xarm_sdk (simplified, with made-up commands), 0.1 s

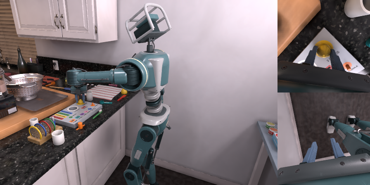R 3 -335 478, -8 26 -96, -21 94 27, 40. L 532 103 960, 0 -3 -100, -85 -52 1, 38. Base. Camera -351 1055 1529, 36 -86 -37, -92 -40 2
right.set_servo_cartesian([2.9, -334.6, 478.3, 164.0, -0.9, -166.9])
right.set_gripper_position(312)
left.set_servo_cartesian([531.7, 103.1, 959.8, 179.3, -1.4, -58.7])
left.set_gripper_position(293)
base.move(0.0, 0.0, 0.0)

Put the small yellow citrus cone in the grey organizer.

right.set_servo_cartesian([2.9, -334.4, 478.2, 164.0, -0.9, -166.9])
left.set_servo_cartesian([531.1, 103.2, 956.9, 179.3, -1.3, -58.6])
left.set_gripper_position(251)
base.move(-0.2, 0.0, 0.0)
